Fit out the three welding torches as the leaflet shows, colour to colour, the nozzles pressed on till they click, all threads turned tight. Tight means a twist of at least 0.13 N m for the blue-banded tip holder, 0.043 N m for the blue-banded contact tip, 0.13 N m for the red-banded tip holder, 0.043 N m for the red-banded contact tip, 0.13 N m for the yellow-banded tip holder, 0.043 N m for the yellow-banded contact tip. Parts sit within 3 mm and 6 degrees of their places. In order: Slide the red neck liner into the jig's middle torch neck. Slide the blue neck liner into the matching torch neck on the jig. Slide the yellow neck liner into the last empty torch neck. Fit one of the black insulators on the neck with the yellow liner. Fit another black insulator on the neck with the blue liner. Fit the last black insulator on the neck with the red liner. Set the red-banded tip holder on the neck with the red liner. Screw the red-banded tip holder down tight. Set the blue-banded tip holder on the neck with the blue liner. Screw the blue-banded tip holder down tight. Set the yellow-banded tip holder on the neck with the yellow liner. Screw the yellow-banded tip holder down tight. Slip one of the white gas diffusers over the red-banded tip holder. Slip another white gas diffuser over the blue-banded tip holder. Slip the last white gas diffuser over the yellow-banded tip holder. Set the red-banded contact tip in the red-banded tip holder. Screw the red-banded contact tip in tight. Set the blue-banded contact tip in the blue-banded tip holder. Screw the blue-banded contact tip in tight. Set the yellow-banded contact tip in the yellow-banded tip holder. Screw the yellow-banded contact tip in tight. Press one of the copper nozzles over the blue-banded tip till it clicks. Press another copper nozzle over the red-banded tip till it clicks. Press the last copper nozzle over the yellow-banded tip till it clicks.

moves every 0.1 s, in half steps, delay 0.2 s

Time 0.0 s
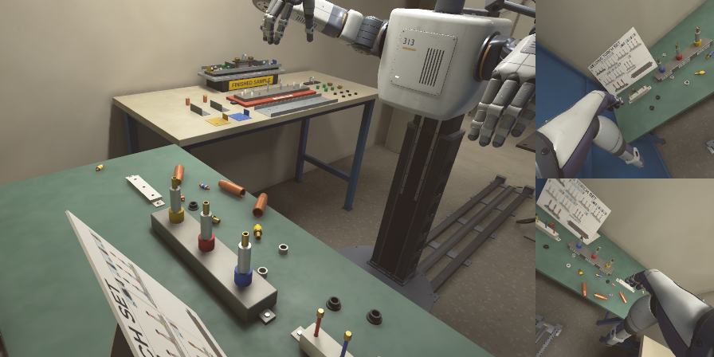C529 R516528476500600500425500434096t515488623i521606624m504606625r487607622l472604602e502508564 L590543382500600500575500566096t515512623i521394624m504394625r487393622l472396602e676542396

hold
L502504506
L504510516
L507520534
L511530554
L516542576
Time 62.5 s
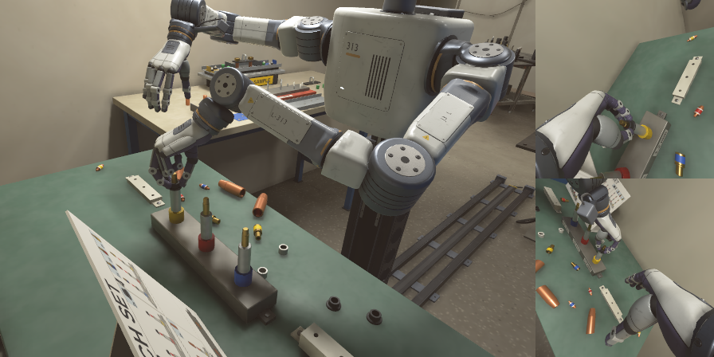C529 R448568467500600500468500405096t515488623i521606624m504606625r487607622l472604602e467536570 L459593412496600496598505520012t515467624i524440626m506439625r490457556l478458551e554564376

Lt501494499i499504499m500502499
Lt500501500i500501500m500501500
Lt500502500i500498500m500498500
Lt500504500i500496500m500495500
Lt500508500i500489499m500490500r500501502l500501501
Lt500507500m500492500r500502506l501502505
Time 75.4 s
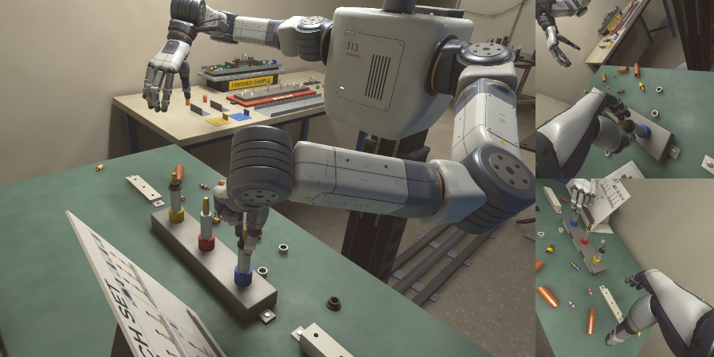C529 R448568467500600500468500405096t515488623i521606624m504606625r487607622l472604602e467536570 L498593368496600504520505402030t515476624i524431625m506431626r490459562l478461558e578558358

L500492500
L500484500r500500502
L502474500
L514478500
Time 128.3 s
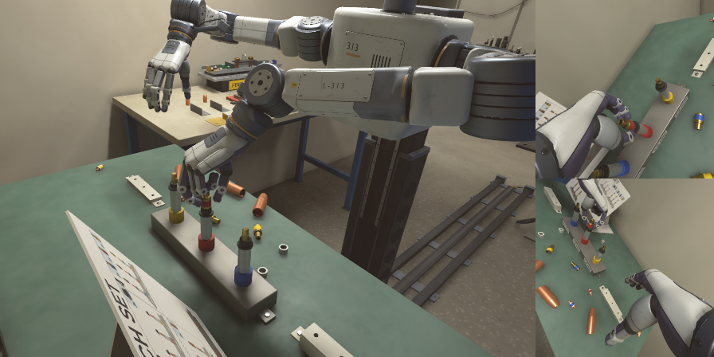C529 R448568467500600500468500405096t515488623i521606624m504606625r487607622l472604602e467536570 L478588390501600501593499538020t515471624i523436625m506436625r490460564l478460558e573525356

L498500500498384498500
L498500502500386498500e415506564
L500502502500386498500
L500502500500384498500e425502572
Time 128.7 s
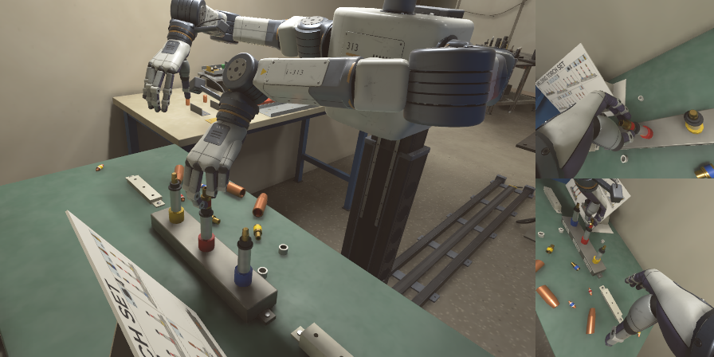C529 R448568467500600500468500405096t515488623i521606624m504606625r487607622l472604602e467536570 L478587390499600501539499592020t515471624i523436625m506435625r490460566l479461559e558525365

L500502502500384496500
L498498502500396498500e445516563
L500502502500416498500e463514549
L500500500500446500500
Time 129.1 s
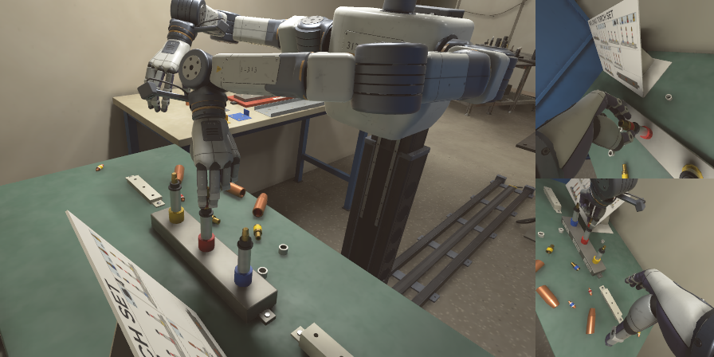C529 R448568467500600500468500405096t515488623i521606624m504606625r487607622l472604602e467536570 L478588390499600500461499592020t515471624i523436625m506435625r490460566l479461559e544527379

hold
hold
hold
L500500500t500497500i500501500m500502500
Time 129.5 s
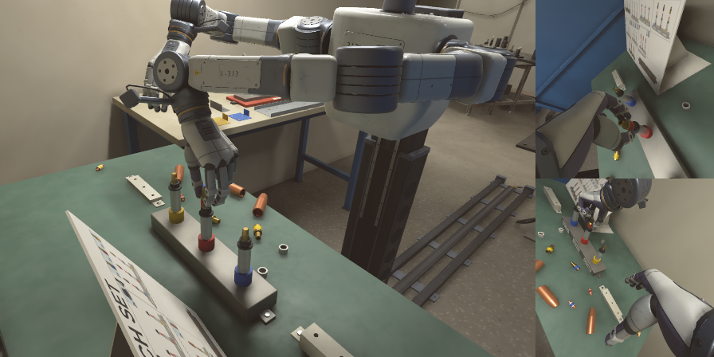C529 R448568467500600500468500405096t515488623i521606624m504606625r487607622l472604602e467536570 L478588390499600500434499575020t515471624i523436625m506435625r490460566l479461559e538529385

L502500500t500495500i500503500m500504500
L502500500500504498500t500495500
L500500500500506498500t500495500i500504500m500504500
L500500500500518500500t500500499i500499500m500504500
L500500500500532502500m500502500e516480482
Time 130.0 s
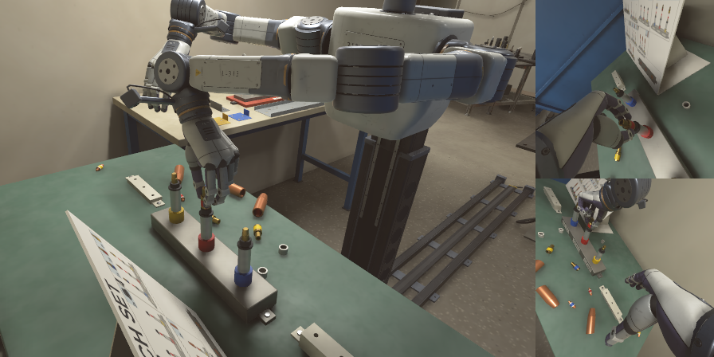C529 R448568467500600500468500405096t515488623i521606624m504606625r487607622l472604602e467536570 L478588390500600500435500576015t516468625i523438625m506438625r490460566l479461559e539529385

L500500500500556500500t500494498i500502499m500501499e526452475
L500500500500580500500t500488497i500505499m500503498r500500497l500500498
L500500500500600500500t500492499i500503500m500501499
L502500498500610500500t500493499i499503500m500503499l501500497
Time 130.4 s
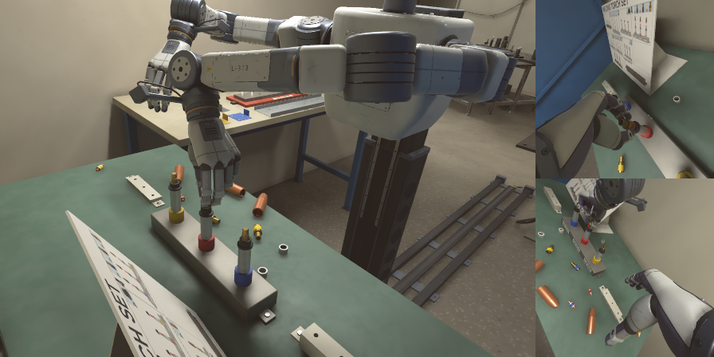C529 R448568467500600500468500405096t515488623i521606624m504606625r487607622l472604602e467536570 L478588391500600500460500592013t516467624i524437625m506439625r490460566l479461559e541525382

L502500498500616500500t500493498i499504499m500505498r500500497
L500500498500616500500t500491497i499505498l501499497
L500500498502616500500t500489497r500500497e587490436
L500500500502616500500t500488496i499505498m499505498r500500497l500500498
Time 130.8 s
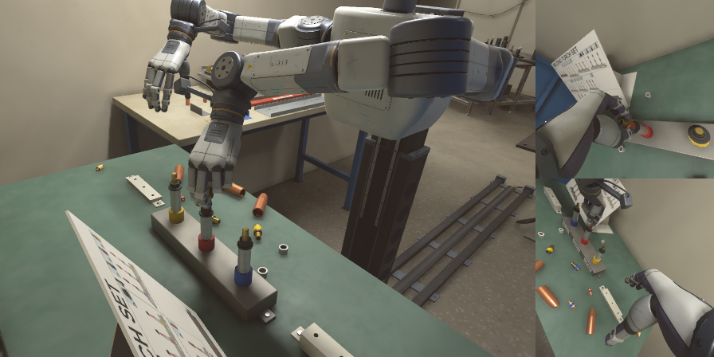C529 R448568467500600500468500405096t515488623i521606624m504606625r487607622l472604602e467536570 L478588390500600500536500593012t516466624i523438625m506439625r491460562l479461556e553519371

L500500500500610500500t500487496m499506498l500500498
L500500500500606502500t500488496i499506498r499499497l500500498e567510463
L500500500502594502500l500499498
L500500500502584500500
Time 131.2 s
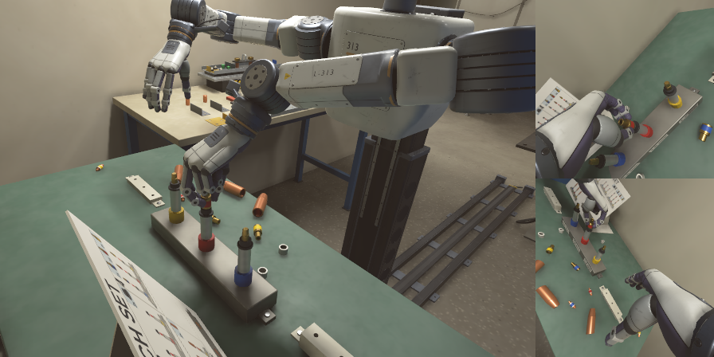C529 R448568467500600500468500405096t515488623i521606624m504606625r487607622l472604602e467536570 L478588390501600500592499540011t516465624i523438625m506440625r491460559l479460553e569519360

L498500500502576500500
L498500500500574502500r500499499l500499499
L498500502500574502500
L500500500500574502500e492564498
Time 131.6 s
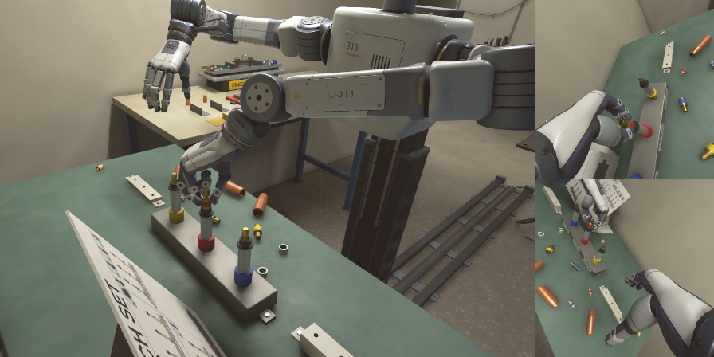C529 R448568467500600500468500405096t515488623i521606624m504606625r487607622l472604602e467536570 L478588390501600500599499483011t516465624i523438625m505440625r490459557l479459552e576521356

L500500500500578500500t499488496r500498499
L500500500500588500500
L498500502500600500500
L498500502500608500500
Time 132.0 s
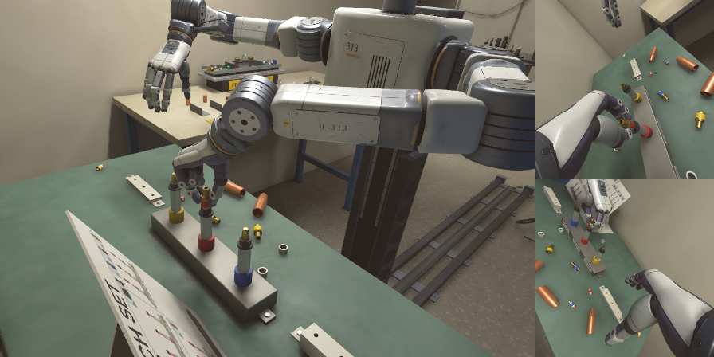C529 R448568467500600500468500405096t515488623i521606624m504606625r487607622l472604602e467536570 L478588390501600500577499436011t516465624i523439625m505440625r490458556l478459551e575532355

L500500502500610500500e403508560
L500500502500600500500
L500500502498580500500
L500500502498546500500
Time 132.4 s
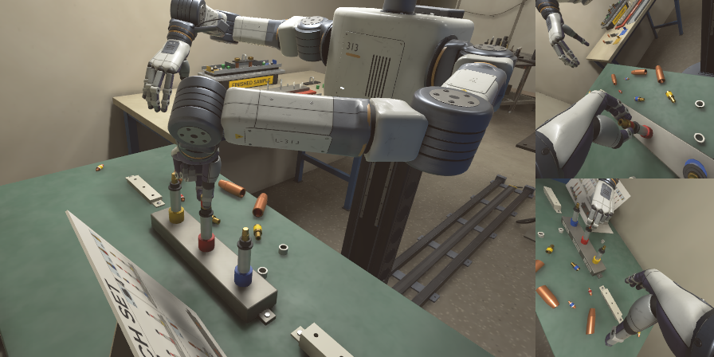C529 R447568467500600500468500405096t515488623i521606624m504606625r487607622l472604602e467536570 L478588390500600500513500401011t515466624i523439625m505440625r490457556l478459551e560539364

hold
hold
hold
Lt500490497i500503499m500503498
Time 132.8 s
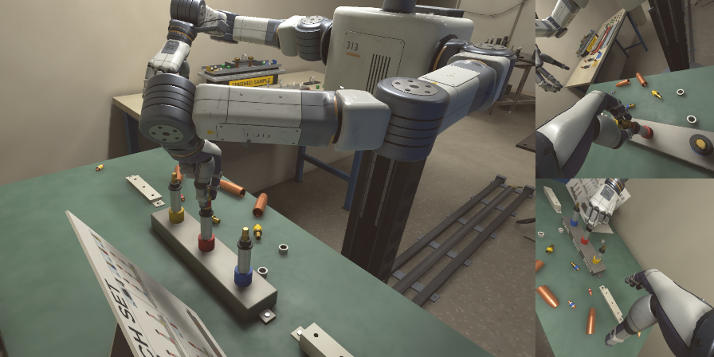C529 R447568467500600500468500405096t515488623i521606624m504606625r487607622l472604602e467536570 L478588390499600501485501401011t515466624i523439625m505441625r490457556l478459551e550539372

L500500502498496498500t500497499i500501500m500501499
L500500500498482498500t500501500i500499500m500499500
L502500500498462500500t500503500i500497500m500497500
L502500500496430500500i500497500e571496445
L502500498498402500500
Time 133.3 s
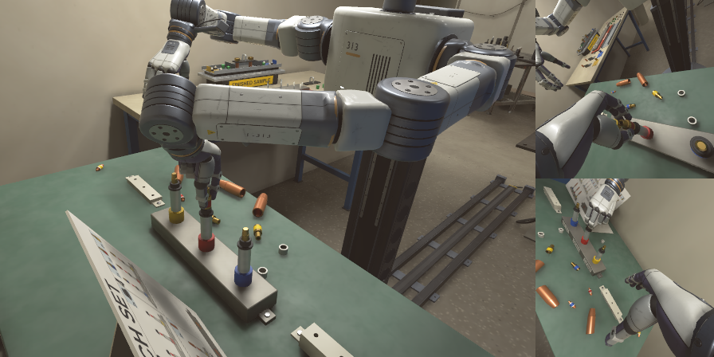C529 R447568467500600500468500405096t515488623i521606624m504606625r487607622l472604602e467536570 L478588390500600501490501401013t515468624i523439625m505440625r490457556l478459551e551539371

L504500498500388500500i500501500
L502498500500390502500t500501500m500499500r500501502l500501501e587470450
L502498502500402502500i500500501m500498500r500502504l500500503e565446467
L500498502500412502500i500499500l500500503
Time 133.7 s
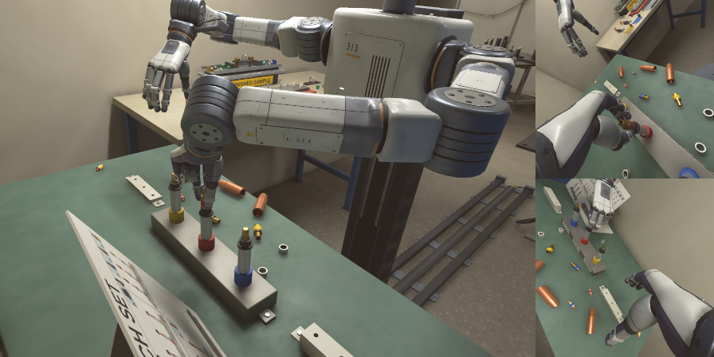C529 R448568467500600500468500405096t515488623i521606624m504606625r487607622l472604602e467536570 L478588390501600499548499412018t515470624i523437625m505438625r490457556l478459551e567538360

L500500500500418502500r500501504e528436491
L500502500500424502500i500499500m501500501r500501504l500500502
L500500500502426500500r500501504l501502504e502458504
L500498502502426500500r500500504e494484504
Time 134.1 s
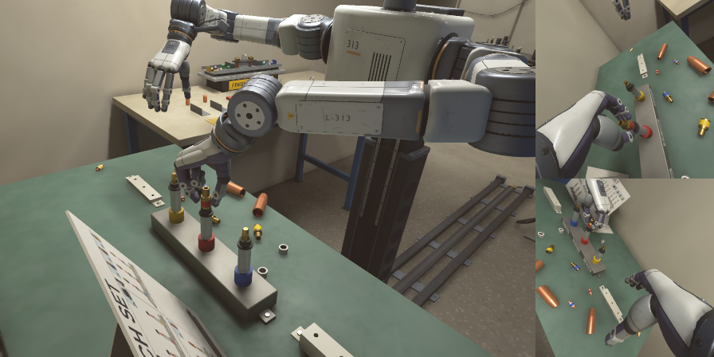C529 R448568467500600500468500405096t515488623i521606624m504606625r487607622l472604602e467535571 L478588390501600499591499459019t515471624i523437625m505436625r490459560l478459554e576527355

L500500502500418500500r500500502
L500500502500414500500r500500502l500500502
L498500502500406500500
L498500500498396500500l500500501e435492535
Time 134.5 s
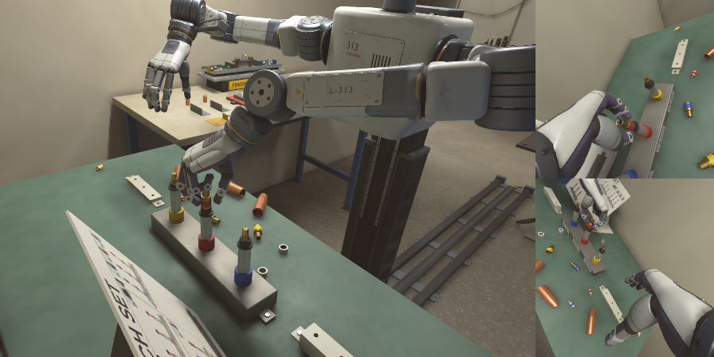C529 R448568467500600500468500405096t515488623i521606624m504606625r487607622l472604602e467536570 L479588390501600501599499511020t515471624i523436625m506436626r490460565l479461558e575521356

L498502500498388498500
L498500500498384498500e413498558
L498500502500384498500
L498500502500384498500e417514568
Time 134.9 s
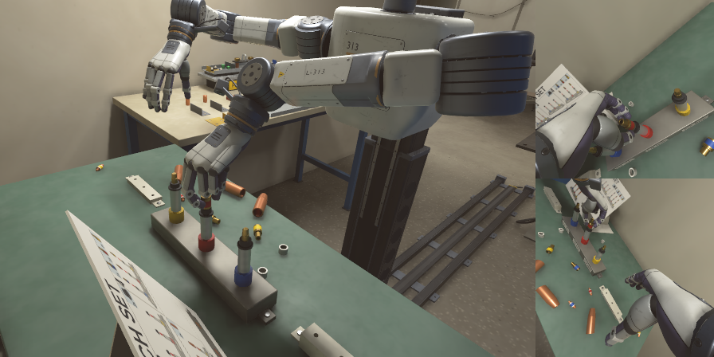C529 R448568467500600500468500405096t515488623i521606624m504606625r487607622l472604602e467536570 L478588390500600501569500573020t515471624i523436625m506436626r490460566l478461559e563520362

L500502502500386498500
L500502500500386498500e431514569
L500500502500394498500
L498498502500410498500
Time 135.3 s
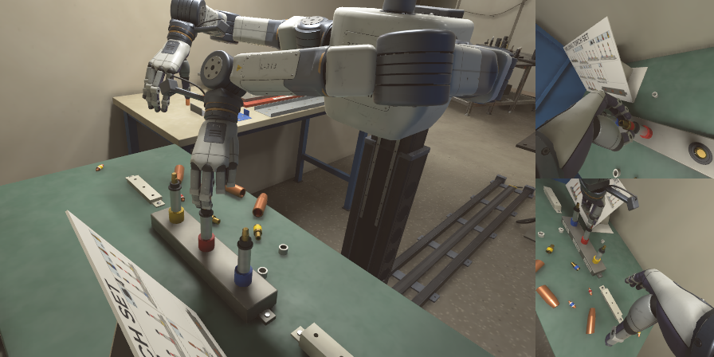C529 R448568467500600500468500405096t515488623i521606624m504606625r487607622l472604602e467536570 L478588390499600501495499600020t515471624i523436625m506436626r490460566l478461559e548523375

L500502502500436498500
L502502500500468498500
hold
hold
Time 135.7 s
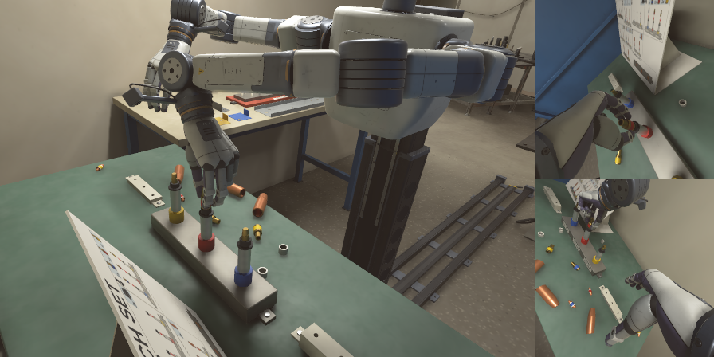C529 R447568467500600500468500405096t515488623i521606624m504606625r487607622l472604602e467536570 L478588390499600500437500578020t515471624i523436625m506436626r490460566l478461559e539528385

L500500500
Lt500495500i500504500m500506500
hold
L500498498500502500500t500495500i500505500m500506500
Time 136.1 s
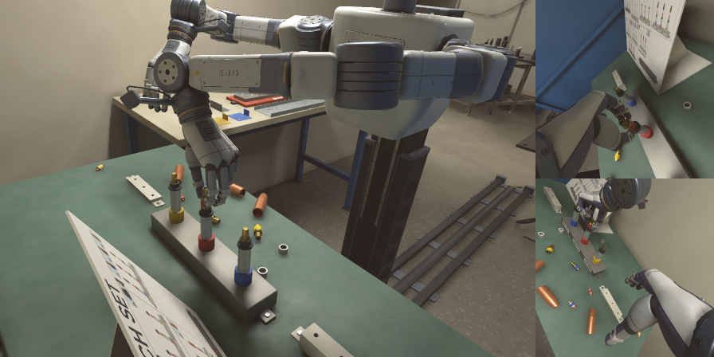C529 R448568467500600500468500405096t515488623i521606624m504606625r487607622l472604602e467536570 L478588391500600500434500575020t515471624i523436625m506436626r490460566l478461559e538528386

L500498500500504500500t500498500i500501500m500502499
L498500500500510500500t501493498i500502499m500503498r500500499
L498500500500522500500t501488496i499504498m499505497r500500497l500500497
L500498500500542500500t502486495i499506498m499507497l501500497e516472482
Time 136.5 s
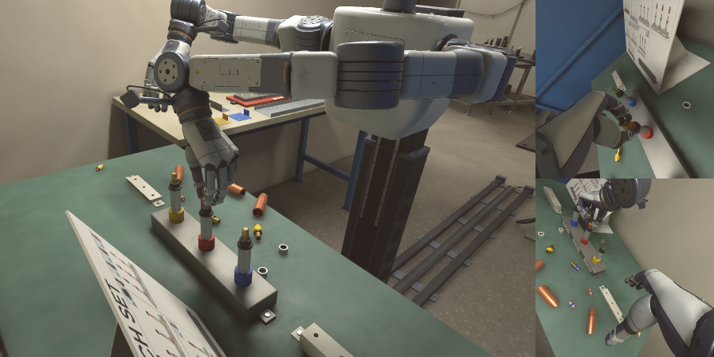C529 R448568467500600500468500405096t515488623i521606624m504606625r487607622l472604602e467536570 L478588390500600500435500576014t515468625i524439626m507440626r490460566l478461559e538528385

L500498500500566502500t501488496r500500497e527450471
L502498498500588502500t501488496i499507498m500507497r500500497l501499498
L502498498502604500500l501499498
L500500498500614500500r500500497l500500498
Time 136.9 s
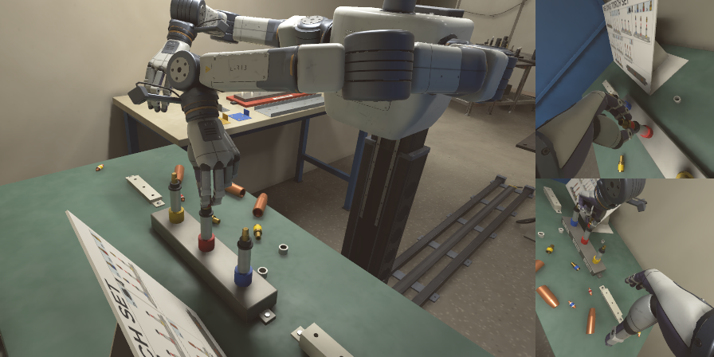C529 R447568467500600500468500405096t515488623i521606624m504606625r487607622l472604602e467536570 L478588391500600500459500591011t516466624i524439625m506441625r490460563l479461556e541523382

L500500498500616500500t500488496r500500497l500500498
L500498500500616500500
L500498500500616500500r500499498l500499498e587494438
L500500500502614500500
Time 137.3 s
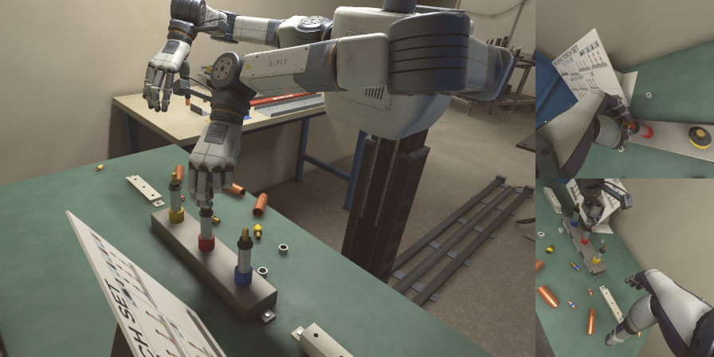C529 R448568467500600500468500405096t515488623i521606624m504606625r487607622l472604602e467536570 L478588390500600500534500594011t516466624i524439625m506441625r490460559l479460554e554518370

L500498500502608500500e571504459
L500498502502602502500t499488496r499499499l500499499
L500500502502590502500
L500500502502578500500
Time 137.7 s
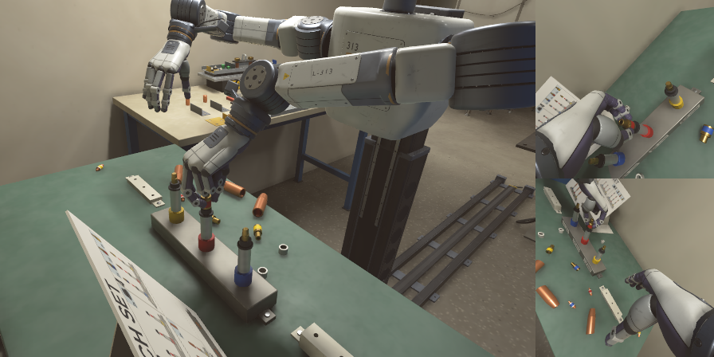C529 R448568467500600500468500405096t515488623i521606624m504606625r487607622l472604602e467536570 L478588390501600500591499542011t516466624i524439625m506441625r491459558l479459552e570518359

L500498502500574500500r500499499
L500498502500574502500
L500498502500574502500e500560494
L500498502500574500500e488580500
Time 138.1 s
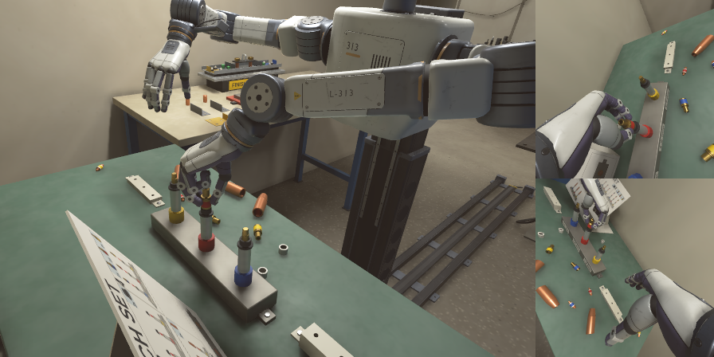C529 R447568467500600500468500405096t515488623i521606624m504606625r487607622l472604602e467536570 L478588390501600500599499484011t515466624i524439625m506441625r490458557l478458551e576521355

Re500500500 L500498500500582500500
L500498500500592500500
L500498500500602500500
L500500500500610500500
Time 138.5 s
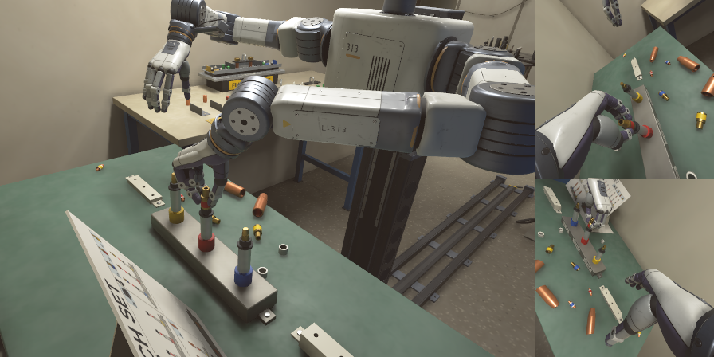C529 R448568467500600500468500405096t515488623i521606624m504606625r487607622l472604602e467536570 L478588390501600500577499436011t515466624i524439625m506441625r490458556l478458551e574535356

L500500500500606500500
L500498502500594500500
L502498502498566500500
L502498500498534500500
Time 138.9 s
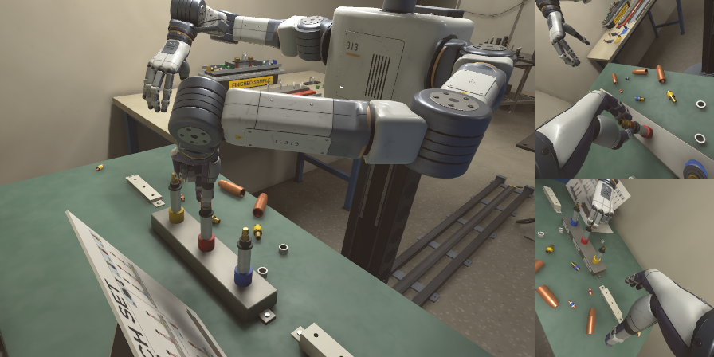C529 R447568467500600500468500405096t515488623i521606624m504606625r487607622l472604602e467536570 L478588390500600500515500401011t515466624i524439625m506441625r490458556l478458551e558540365

L502498500
hold
hold
Lt500493498i499503499m500503499
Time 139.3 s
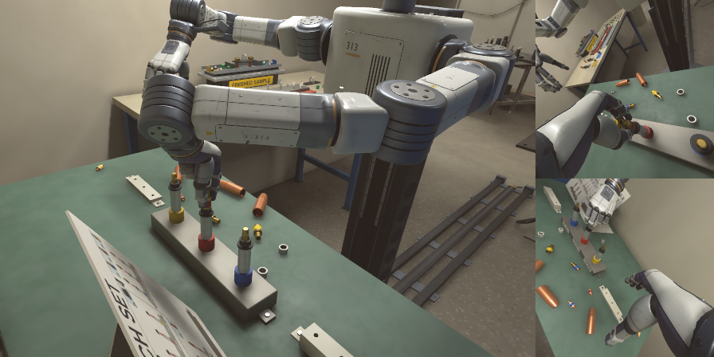C529 R447568467500600500468500405096t515488623i521606624m504606625r487607622l472604602e467536570 L478588390500600501485501401011t514467624i524440625m506442625r490458556l478458551e550540372

L502498500498496500500t500499500i500501500m500501500
L502498500498482500500t500502500i500498500m500498500
L502498498498460500500t500503500i500496500m500496500e535500467
L502500498500428500500
